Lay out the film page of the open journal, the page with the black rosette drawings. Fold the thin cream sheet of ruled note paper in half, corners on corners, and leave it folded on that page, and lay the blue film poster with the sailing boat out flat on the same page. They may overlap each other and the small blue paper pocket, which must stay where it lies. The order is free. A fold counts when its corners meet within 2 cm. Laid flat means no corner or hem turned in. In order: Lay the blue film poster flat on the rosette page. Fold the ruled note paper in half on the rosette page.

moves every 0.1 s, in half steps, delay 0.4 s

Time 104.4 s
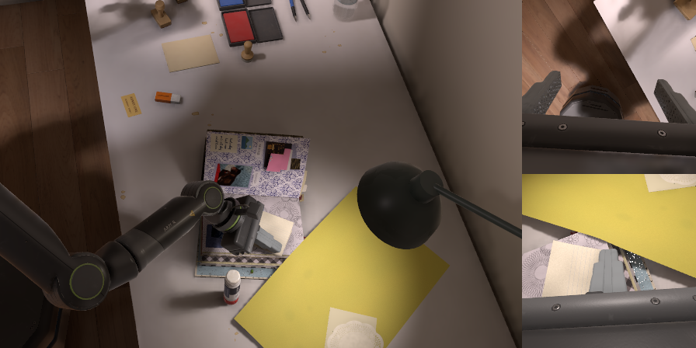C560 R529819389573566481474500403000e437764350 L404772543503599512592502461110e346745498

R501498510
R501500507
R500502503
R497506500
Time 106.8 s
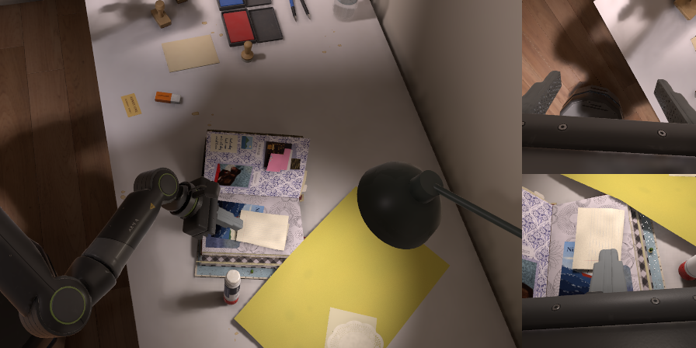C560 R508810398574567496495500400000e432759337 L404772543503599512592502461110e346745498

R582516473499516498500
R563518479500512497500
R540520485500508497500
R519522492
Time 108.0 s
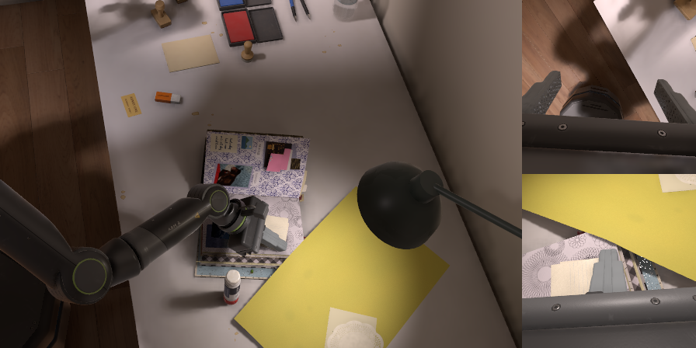C560 R532822391574566485480500402000e438765353 L404772543503599512592502461110e346745498

R494476499
R483458504500490500500
R464454509500480500500
R451458513501480502500
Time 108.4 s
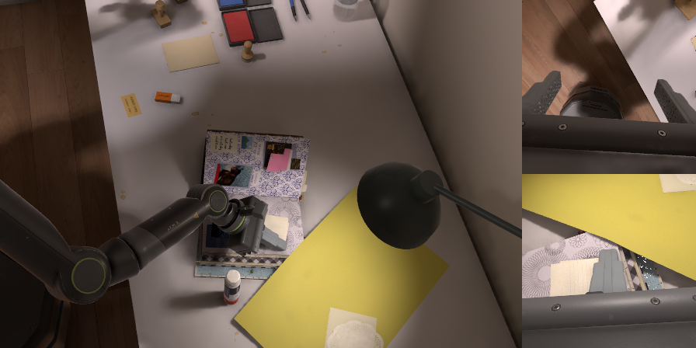C560 R532822391574565485480500402000e437766354 L404772543503599512592502461110e346745498

R446468516501482502500
R443480516
R440490516
R438494516500500503500
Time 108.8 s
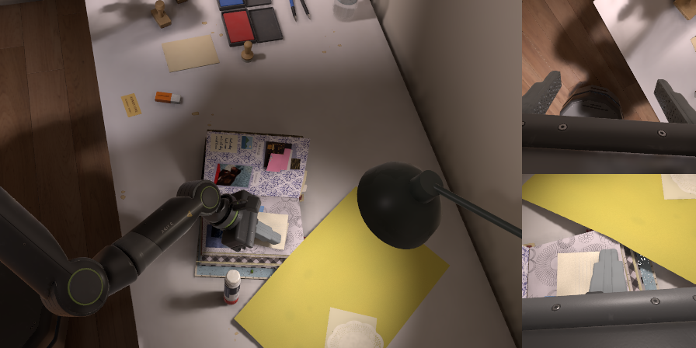C560 R527814393575566492489500401000e437761346 L404772543503599512592502461110e346745498

R442496515
R462496508
hold
hold
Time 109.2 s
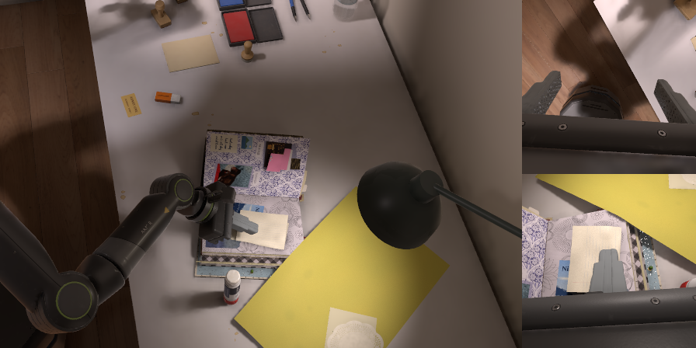C560 R514811397574567496495500400000e434758339 L404772543503599512592502461110e346745498

hold
R470488507500500500527
R442476515500500500540
R432472515500500503540
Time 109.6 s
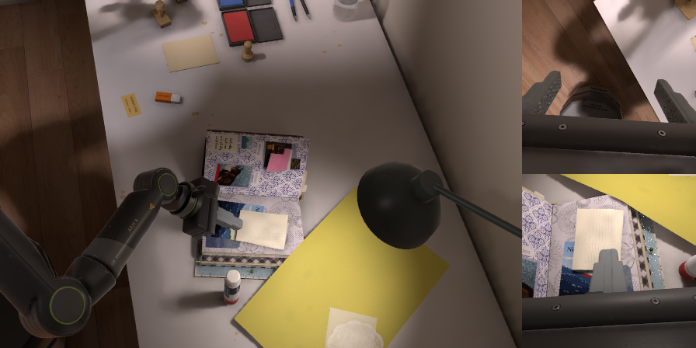C560 R508810398574567496495500400000e432760337 L404772543503599512592502461110e346745498

R432474515500500503540
R435476515501500502540
R439476514500500500540
R462484508500500500540
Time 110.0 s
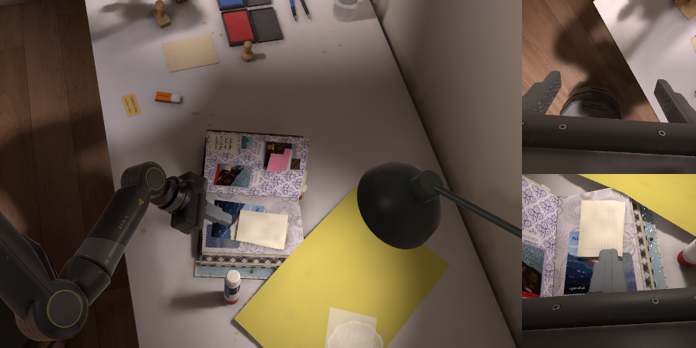C560 R500807400574568496495500400000e430760336 L404772543503599512592502461110e346745498

R487494503498500501532
hold
R500498500500500500500
hold
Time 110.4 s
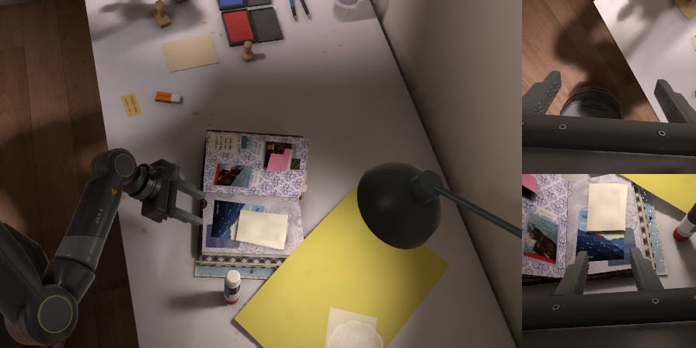C560 R487802404573569497495501400055e426763335 L404772543503599512592502461110e346745498

hold
hold
hold
hold
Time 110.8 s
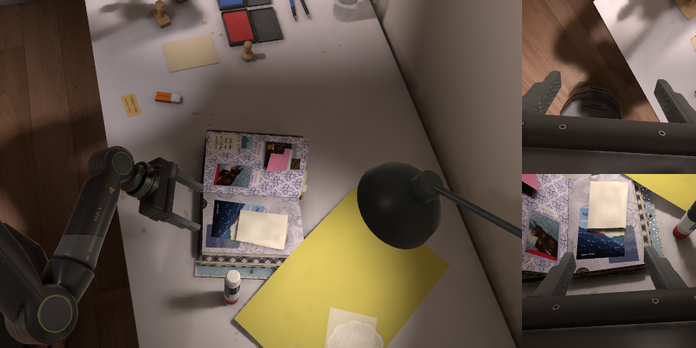C560 R487802404572569496495500400080e425764336 L404772543503599512592502461110e346745498

hold
hold
hold
hold
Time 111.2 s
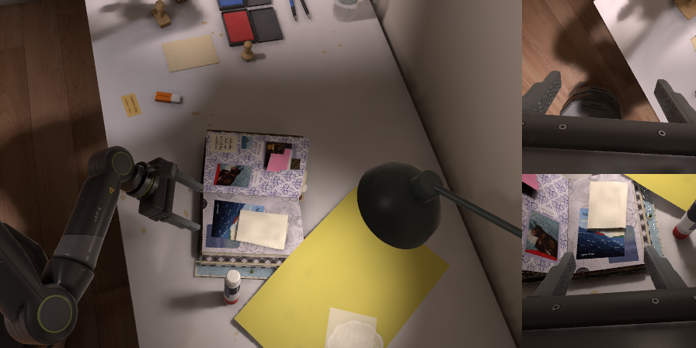C560 R487802404572569496495500400080e425764336 L404772543503599512592502461110e346745498

hold
hold
hold
hold
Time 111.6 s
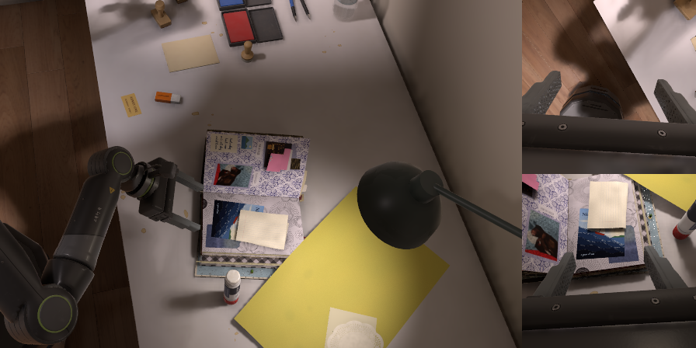C560 R487802404572569496495500400080e425764336 L404772543503599512592502461110e346745498

done
